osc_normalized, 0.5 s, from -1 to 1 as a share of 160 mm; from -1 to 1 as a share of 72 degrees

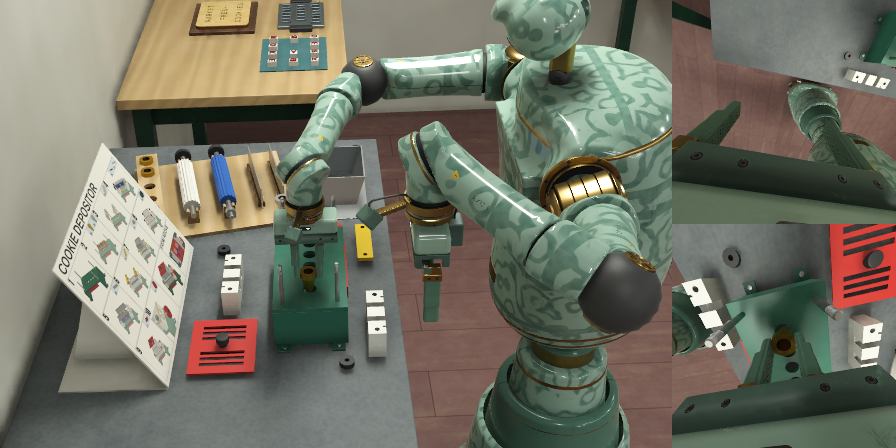R 492 20 127, 0 0 -100, 100 2 0, 29. L 312 339 331, -1 0 -100, 0 -100 0, 110. Base. Camera 431 1360 1125, 1 -83 -56, -100 1 -2

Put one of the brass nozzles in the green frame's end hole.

[-0.003, -0.002, -0.167, 0.000, 0.000, 0.000, 0.64, 0.000, 0.000, 0.000, 0.000, 0.000, 0.000, -1.00, 0.000, 0.000, 0.000]
